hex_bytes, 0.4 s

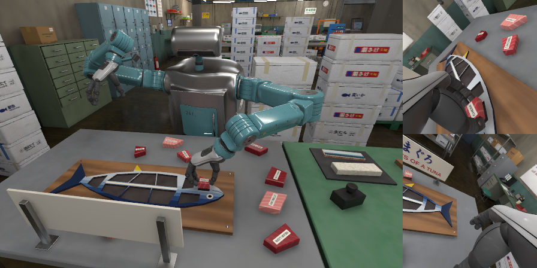R -365 253 773, 0 100 0, -67 0 -74, 96, tips 15 -12 123, 21 106 124, 4 106 125. L 0 441 503, 0 100 -1, 98 0 -17, 32, tips 16 -22 125, 21 -69 126, 4 -69 125. Base. Camera 492, -1 48 88, 100 2 0

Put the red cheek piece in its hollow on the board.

80080080080080080000080080080080080080080080080080C80785B800801838D2C800800800800800800800800800800800800
